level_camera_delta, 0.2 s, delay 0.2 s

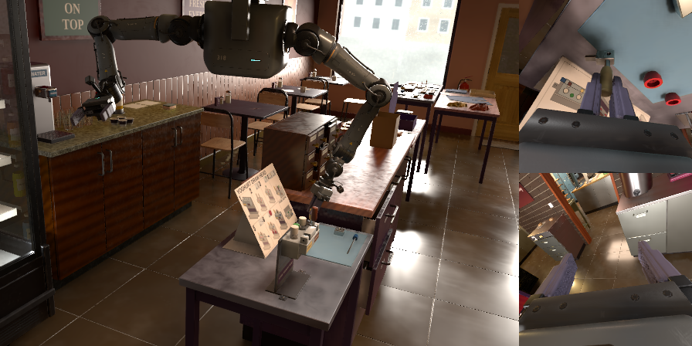R -541 357 1529, -6 24 -97, -97 22 12, 94. L 273 781 1858, -36 93 -10, 26 0 -97, 18. Base. Camera 860, 2 32 95, 100 -6 0

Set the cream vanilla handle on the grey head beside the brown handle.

R500500500 L505447494501499501483 B500500500
